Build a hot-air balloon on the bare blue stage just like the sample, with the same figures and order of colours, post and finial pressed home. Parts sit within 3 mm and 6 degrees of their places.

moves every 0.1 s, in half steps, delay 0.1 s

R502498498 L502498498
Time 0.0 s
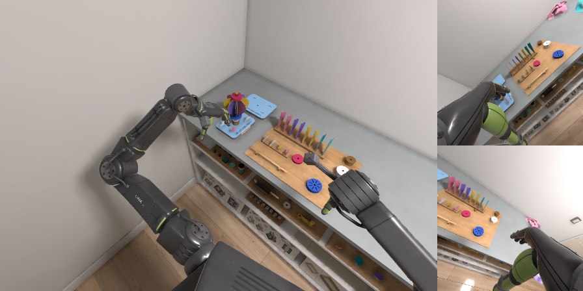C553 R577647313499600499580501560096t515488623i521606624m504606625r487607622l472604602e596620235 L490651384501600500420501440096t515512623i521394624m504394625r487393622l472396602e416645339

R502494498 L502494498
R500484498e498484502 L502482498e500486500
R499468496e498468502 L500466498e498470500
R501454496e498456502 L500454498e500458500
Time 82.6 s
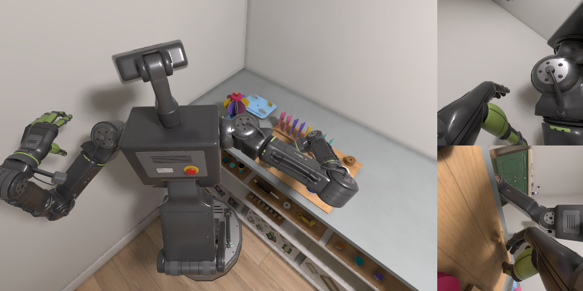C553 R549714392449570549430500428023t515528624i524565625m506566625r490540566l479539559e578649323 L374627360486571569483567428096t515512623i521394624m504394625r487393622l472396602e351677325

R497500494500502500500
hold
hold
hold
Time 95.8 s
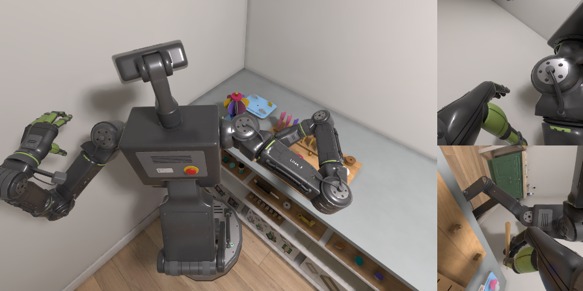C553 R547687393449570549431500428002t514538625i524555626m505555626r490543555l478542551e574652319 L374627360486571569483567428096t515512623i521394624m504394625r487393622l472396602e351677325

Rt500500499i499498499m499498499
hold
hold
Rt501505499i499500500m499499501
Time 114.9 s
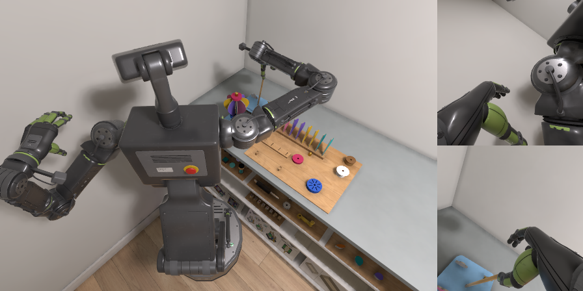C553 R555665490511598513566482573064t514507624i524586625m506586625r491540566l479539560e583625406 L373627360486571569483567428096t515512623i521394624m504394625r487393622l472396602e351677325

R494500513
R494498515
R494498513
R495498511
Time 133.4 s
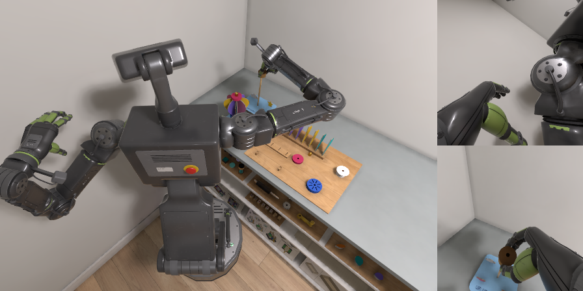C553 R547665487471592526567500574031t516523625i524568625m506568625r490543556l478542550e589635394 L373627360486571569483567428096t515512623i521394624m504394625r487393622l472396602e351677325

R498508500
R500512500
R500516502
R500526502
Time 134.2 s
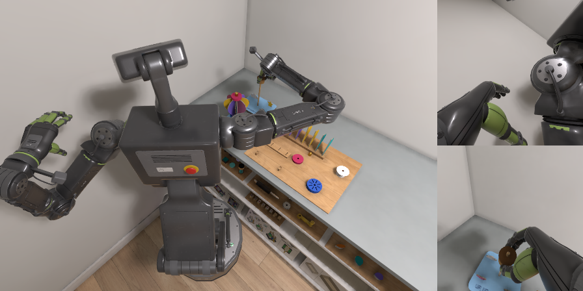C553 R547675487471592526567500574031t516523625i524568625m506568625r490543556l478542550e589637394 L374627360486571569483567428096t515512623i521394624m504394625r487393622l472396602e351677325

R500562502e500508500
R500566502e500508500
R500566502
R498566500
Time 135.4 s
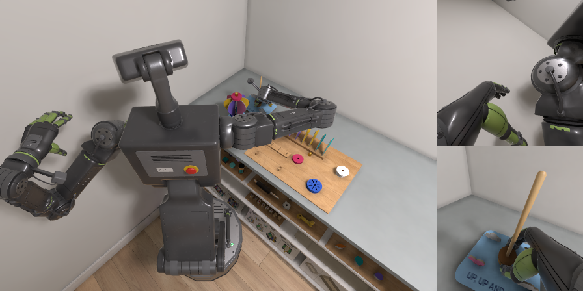C553 R547713487471592526567500574031t516523625i524568625m506568625r490543556l478542550e588647396 L374627360486571569483567428096t515512623i521394624m504394625r487393622l472396602e351677325

Rt499513497i499494499
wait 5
Rt500506499i499497500m500497499
Rt500499500i500499500m500499500
Rt500498500i500502500m500502500
R500502502t500496500i500504500m500504500
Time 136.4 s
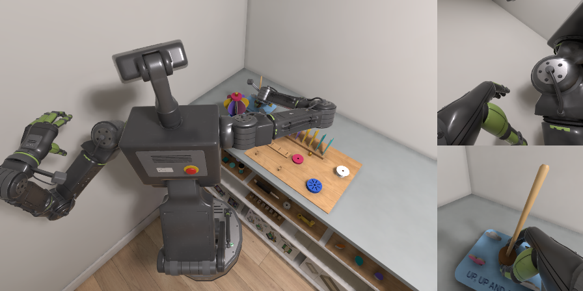C553 R547714487471592526567500574033t516521625i524569626m506568626r490543556l478542550e588647396 L374627360486571569483567428096t515512623i521394624m504394625r487393622l472396602e351677325

Rt500492500i500510500m500511500r500499502l500499501
Ri500508500m500512500r500496504l501498505
Rt500497500m500511500r500499505l500499504
Rm499507500r500499503l501498504
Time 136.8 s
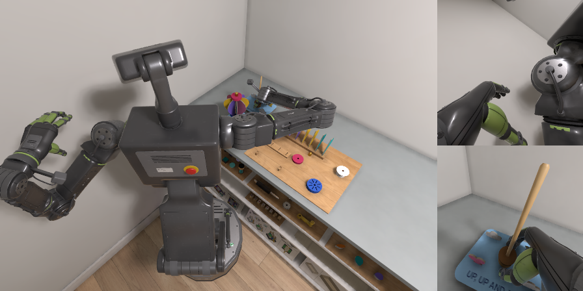C553 R547714487471592526567500574049t516514625i524578626m507578625r490541559l479540553e588647396 L374627360486571569483567428096t515512623i521394624m504394625r487393622l472396602e351677325

Rr500501504l500499504
Rt499501500l501499504
Rm500501501r500501503l500500503
R500500502m500500501r500500502
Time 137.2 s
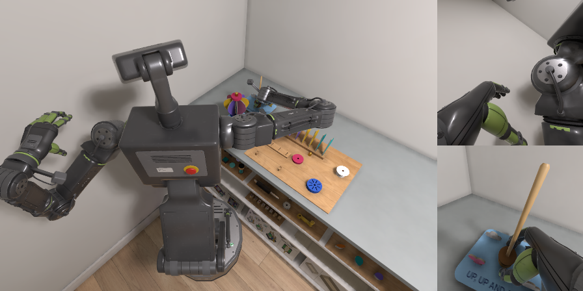C553 R547714487471592526567500574051t515515625i524579626m506582625r490541563l479539558e588647396 L374627360486571569483567428096t515512623i521394624m504394625r487393622l472396602e351677325

hold
R506488497t500490500i500509500m500511500r500499501
R516466486m500512500r500499501
R525444476m500507500
R530430470m500499500
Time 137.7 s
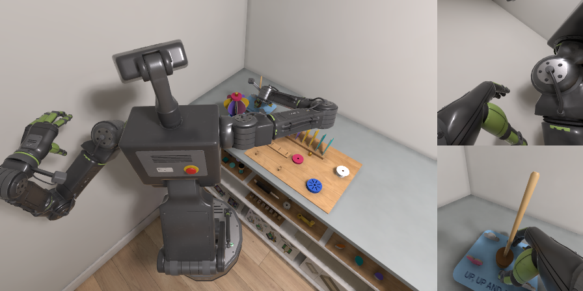C553 R549711485471592526567500574065t515508625i524586626m506590625r490541565l478539559e589646394 L374627360486571569483567428096t515512623i521394624m504394625r487393622l472396602e351677325

R533424463500502498500m500497500
R538424454498506498500m500497500
R541426446495510497500
R544430436493514495500
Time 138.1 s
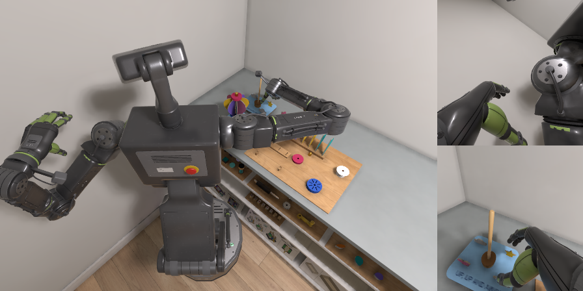C553 R557695477472592527569500572068t515505625i524588626m506589625r490540566l478539559e592640381 L374627360486571569483567428096t515512623i521394624m504394625r487393622l472396602e351677325

R548442425491516495500
R551456418491518495500
R555470414491518495500e496492414
R559482411491518493500e488498411
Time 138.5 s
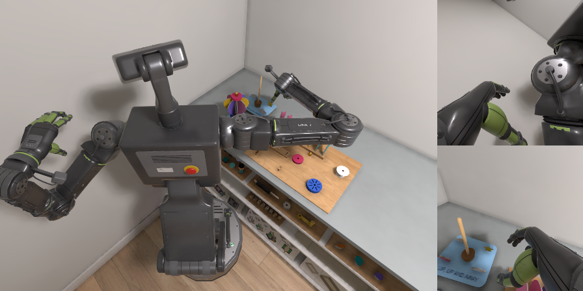C553 R568682461479594525577500564068t515505625i524588626m506588625r490540566l478539559e593636365 L374627360486571569483567428096t515512623i521394624m504394625r487393622l472396602e351677325

R559492411491520495500e482498412
R559498411491520495500e476494410
R559500411491518495500e469494409
R558500409489518495500e464492414
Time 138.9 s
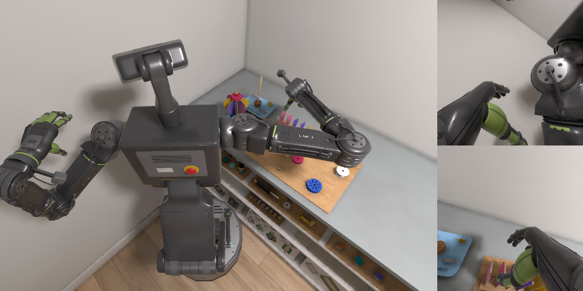C553 R581680442486597522585500552068t515505625i524588626m506588625r490540566l478539559e590635345 L374627360486571569483567428096t515512623i521394624m504394625r487393622l472396602e351677325

R556500410489518495500e460494415
R559500411492518497500e455496419
R559500411492518497500
R559500411490518497500
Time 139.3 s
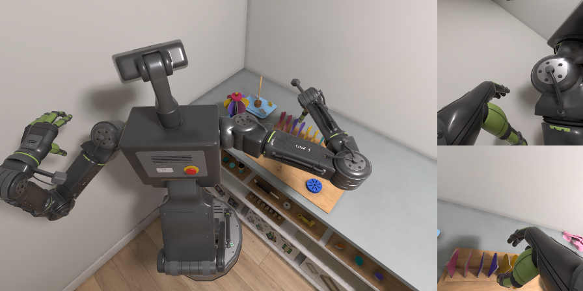C553 R594680421492598518592500540068t515505625i524588626m506588625r490540566l478539559e582634327 L374627360486571569483567428096t515512623i521394624m504394625r487393622l472396602e351677325

R559500411490518497500
R559504411490518497500e452496446
R559512411490518497500
R559520413490520497500
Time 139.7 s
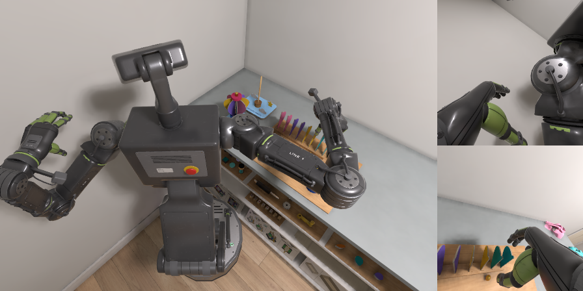C553 R607681401496599511596501527068t515505625i524588626m506588625r490540566l478539559e572632314 L374627360486571569483567428096t515512623i521394624m504394625r487393622l472396602e351677325

R555534418490520497500
R550550425490520497500
R546564435492518497500e484518484
R539574444492516497500e493528493
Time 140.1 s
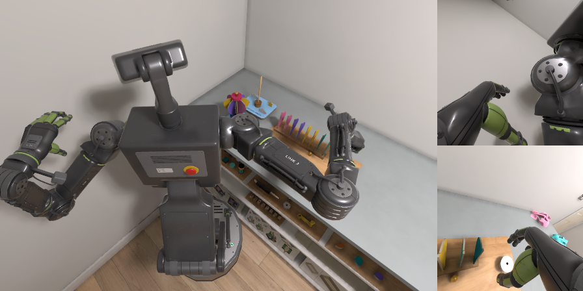C553 R620688383498600504599501513068t515505625i524588626m506588625r490540566l478539559e565631308 L374627360486571569483567428096t515512623i521394624m504394625r487393622l472396602e351677326

R527574462494510499500
R512566482496506499500
R502546498e507504505
R498520502
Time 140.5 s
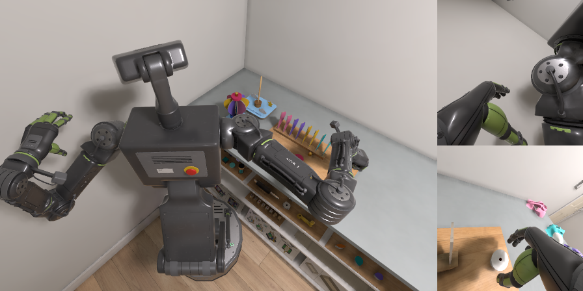C553 R626704373500600500600500505068t515505625i524588626m506588625r490540566l478539559e565637307 L374627360486571569483567428096t515512623i521394624m504394625r487393622l472396602e351677325

hold
hold
hold
hold
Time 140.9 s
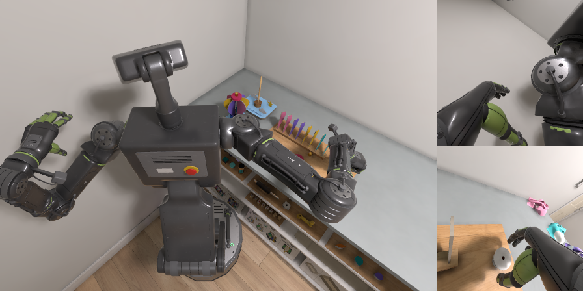C553 R626706373500600500600500504068t515505625i524588626m506588625r490540566l478539559e566636308 L374627360486571569483567428096t515512623i521394624m504394625r487393622l472396602e351677325

hold
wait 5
R499510504e505486503
R499522504e512476511
R499530504e514480514
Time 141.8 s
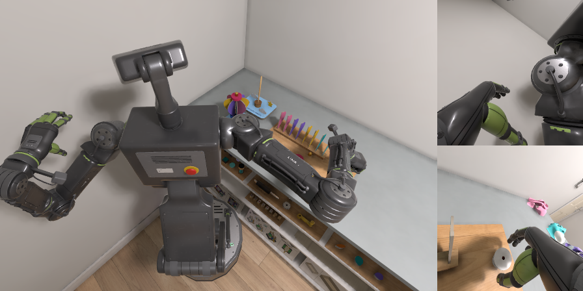C553 R626707374500600500600500504068t515505625i524588626m506588625r490540566l478539559e567635309 L374627360486571569483567428096t515512623i521394624m504394625r487393622l472396602e351677326

R500530502e512484513
R500516500e507490509
R498502500e500492500
hold
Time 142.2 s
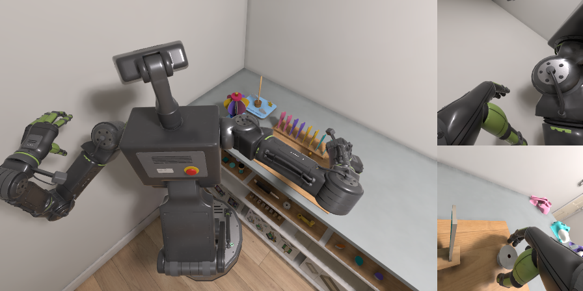C553 R626713374500600500600500504068t515505625i524588626m506588625r490540566l478539559e569632311 L374627360486571569483567428096t515512623i521394624m504394625r487393622l472396602e351677325

hold
hold
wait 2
Rt500504500i500496500m500495500
hold
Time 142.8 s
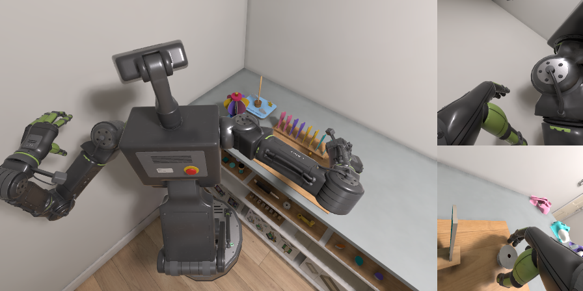C553 R626713374500600500600500504068t515505625i524588626m506588625r490540566l478539559e570631312 L374627360486571569483567428096t515512623i521394624m504394625r487393622l472396602e351677325

Rt500504500i500496500m500495500
Rt500504500i500496500m500495500
Rt500504500i500496500m500495500
Rt500504500i500495500m500495500
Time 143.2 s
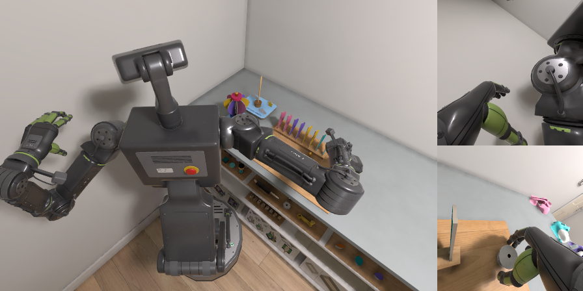C553 R626713374500600500600500504058t515510625i524583626m506582626r490540566l478539559e570631312 L374627360486571569483567428096t515512623i521394624m504394625r487393622l472396602e351677325

Rt500504500i500495500m500495500
Rt500504500i500494500m500495500
Rt500504500i500494500m500495500
Rt500504500i500494500m500495500
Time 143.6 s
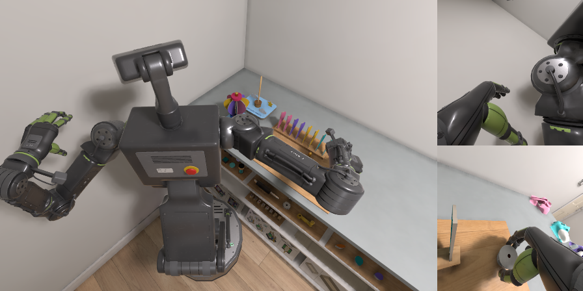C553 R626713374500600500600500504046t515515625i524576626m506575626r490540566l478539559e570631312 L374627360486571569483567428096t515512623i521394624m504394625r487393622l472396602e351677325

Rt500504500i500494500m500495500
Rt500505500i500493500m500495500
Rt500505500i500493500m500495500
Rt500506500i500493500m500494500
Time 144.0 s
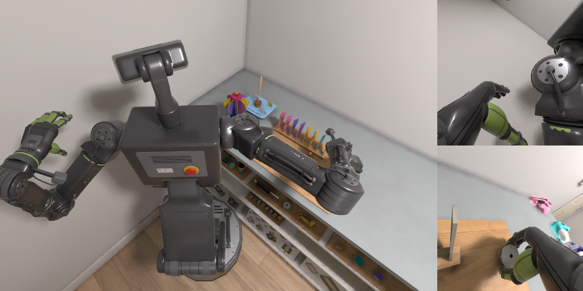C553 R626713374500600500600500504035t515519625i524569626m506569626r490540566l478539559e570631312 L374627360486571569483567428096t515512623i521394624m504394625r487393622l472396602e351677325

Rt500500499i499499500m500494500
Ri499500499m500494499
Rt500505499i499496499m500499499
Rt501511499i500494499m500499499r500500498l501500499
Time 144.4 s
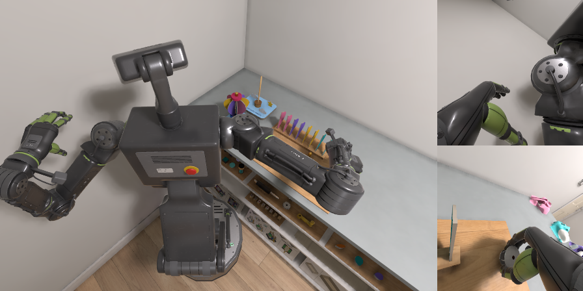C553 R626713374500600500600500504029t515520624i523564626m506563626r490540566l478539559e570631312 L374627360486571569483567428096t515512623i521394624m504394625r487393622l472396602e351677325

Rt501514498i500493499m500498499r500500497l501500497
Rt500510498m500496498r500500497
Rt500507499i499495499m500494498r500500497l501500497
Ri499494498r500500497
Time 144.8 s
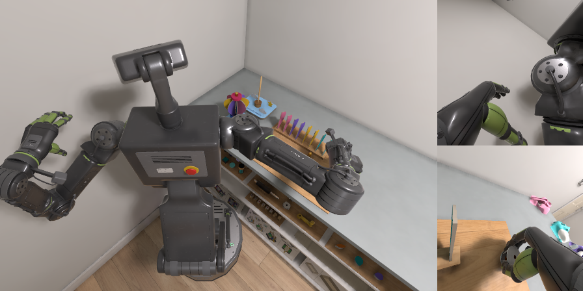C553 R626713374500600500600500504020t515527624i524561625m506563625r490540563l479539557e570631312 L374627360486571569483567428096t515512623i521394624m504394625r487393622l472396602e351677325

Rt500507499r500500497l500500498
Rt500509499m500496499r500500497l500500498
Rt501509498i499496499l500500498
Rr500501497l500501498
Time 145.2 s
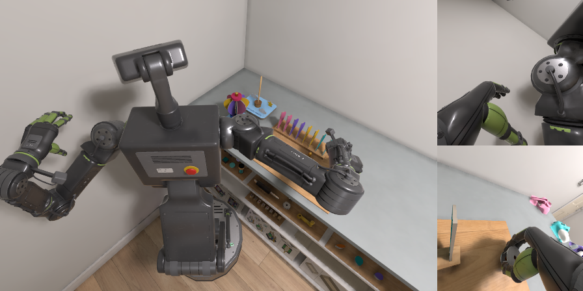C553 R626713374500600500600500504019t515526624i524559625m506562625r490540560l479539554e570631312 L374627360486571569483567428096t515512623i521394624m504394625r487393622l472396602e351677325

Rt501509498i499495499m500495498
Rl500501499
R498486502r499501499l500501499
R498464502
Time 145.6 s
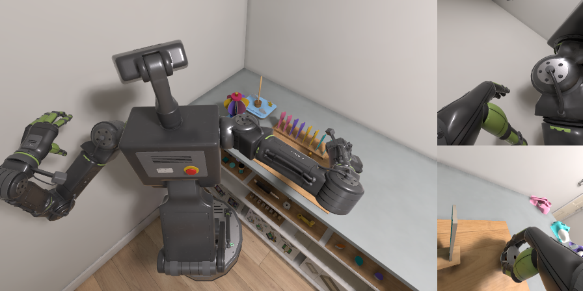C553 R626713374500600500600500504019t515527624i524559625m506562625r491541557l479540552e570631312 L374627360486571569483567428096t515512623i521394624m504394625r487393622l472396602e351677325

R495442507500498500500
R489426520500494500500i499495498r500502499l500501499
R477420535500490500500
R468418549500486500500e492468501
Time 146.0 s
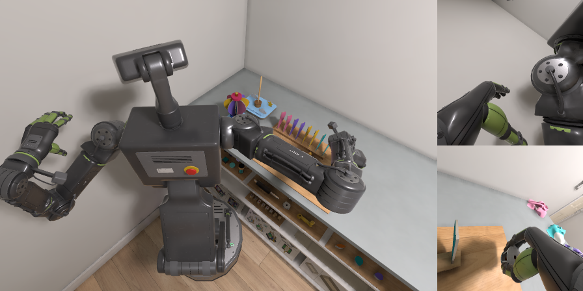C553 R625702375500600500600500506019t515527624i524559625m506562625r490542556l478541551e568625311 L374627360486571569483567428096t515512623i521394624m504394625r487393622l472396602e351677325

R463416555498484500500e497472505
R463416557498482500500e501474510
R464418559500482500500e503476510
R462418560500482502500e506478513
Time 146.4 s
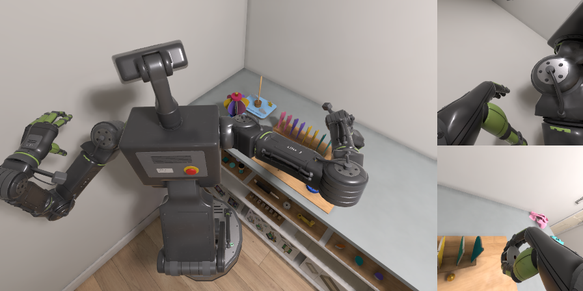C553 R618684386500600499598500518019t515527624i524560625m506562625r490543556l478542551e567619312 L374627360486571569483567428096t515512623i521394624m504394625r487393622l472396602e351677325

R460420562500482502500e511480519
R459424566500482500500e518482526
R455434571500482500500e527488535
R452446577500482500500e534494544
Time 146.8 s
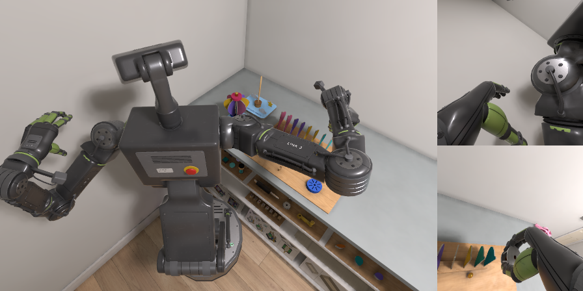C553 R609667399500600500595500531019t515527624i524560625m506562625r490543556l478542551e570614317 L374627360486571569483567428096t515512623i521394624m504394625r487393622l472396602e351677325

R449462584500482500500
R443480588500482500500
R442492591500482500500
R442498593500484500500
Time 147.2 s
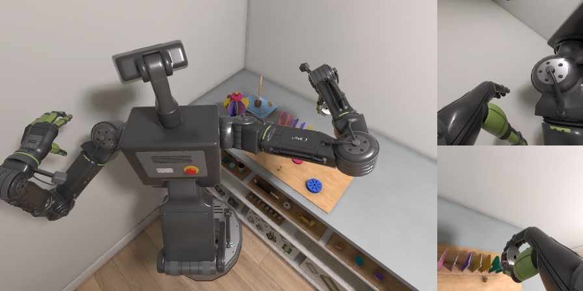C553 R598659417500600499590500543019t515527624i524560625m506562625r490543556l478542551e579613330 L374627360486571569483567428096t515512623i521394624m504394625r487393622l472396602e351677325

R444498592500484500500
R444498592500482500500
R444498592500482500500e542566613
R442498593500484500500t502509498i498494498e534594631
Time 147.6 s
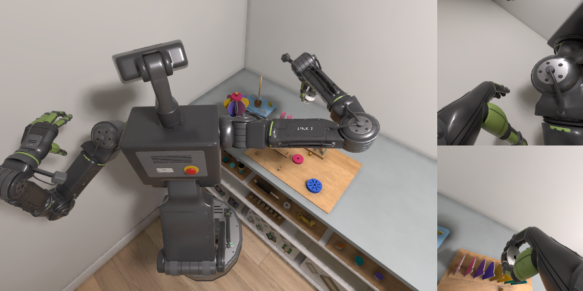C553 R586659436501600499584500554019t515527624i524560625m506562625r490543556l478542551e589618351 L374627360486571569483567428096t515512623i521394624m504394625r487393622l472396602e351677325

R442498593500484500500
R442502593500482500500e494618646
R442500593500482500500e474580635
R440496591500484500500e470532609
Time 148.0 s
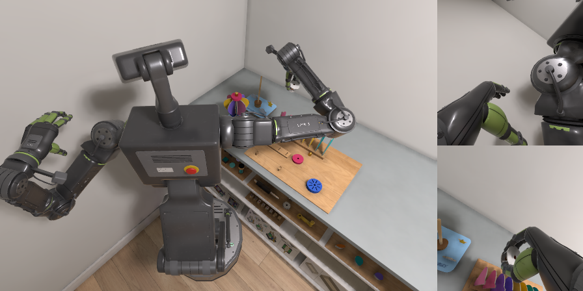C553 R573659455500600499576501565019t515527624i523560625m506562625r490543556l478542551e592642382 L374627360486571569483567428096t515512623i521394624m504394625r487393622l472396602e351677325

R439498587500486500500e468504593
R440504581500488500500e468496579
R445508568502490498500e468498565
R453508553e473498550
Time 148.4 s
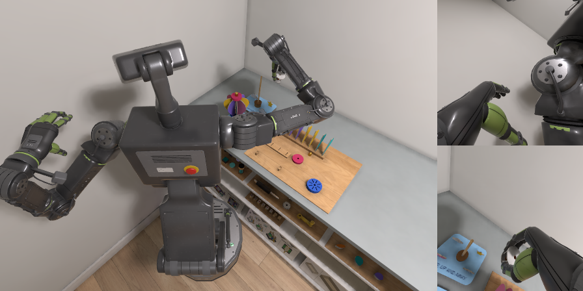C553 R560659474500600498569502572019t515527624i523560625m506562625r490543556l478542551e585646403 L374627360486571569483567428096t515512623i521394624m504394625r487393622l472396602e351678325

R466510535e484492530
R484506516
R496498503500500502500
hold
